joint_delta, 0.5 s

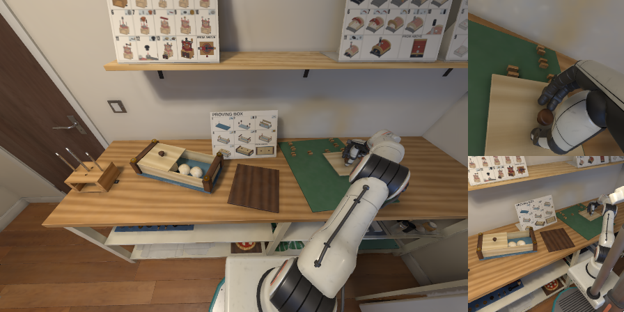R joints 45 58 52 12 43 -47, 705 -545 925, 2 0 -100, 92 -40 1, 46, tips 21 33 177, 34 100 178, 9 100 178, -14 57 94, -30 56 85. Torso joints 544. Base. Head 0 44. Camera 24 154 1615, 72 0 -70, 0 -100 0

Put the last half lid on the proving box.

R500502501502496499487t500507500i500492500m500494500r500500500l501500500 B500500500
